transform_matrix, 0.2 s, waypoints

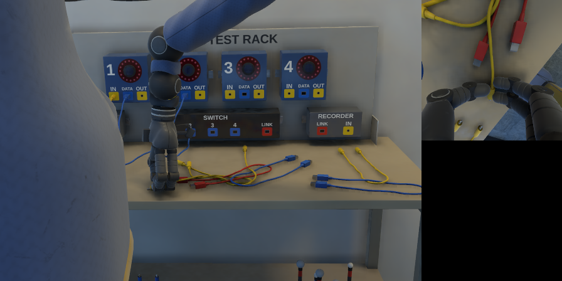R 665 -216 806, -7 10 -99, -95 -31 4, 4, tips 0 -14 158, 15 11 160, -15 12 160. Camera -501 -284 1294, 95 -5 -30, -6 -100 -3
matrix: 0.301 -0.951 -0.071 0.665 -0.946 -0.307 0.103 -0.216 -0.120 0.036 -0.992 0.806; gripper: 0.004; thumb: 0.000 -0.014 0.158; index: 0.015 0.011 0.160; middle: -0.015 0.012 0.160

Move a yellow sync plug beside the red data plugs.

matrix: 0.284 -0.956 -0.070 0.666 -0.951 -0.290 0.105 -0.219 -0.121 0.037 -0.992 0.833; gripper: 0.000; thumb: 0.000 0.003 0.146; index: 0.015 -0.004 0.151; middle: -0.015 -0.004 0.151
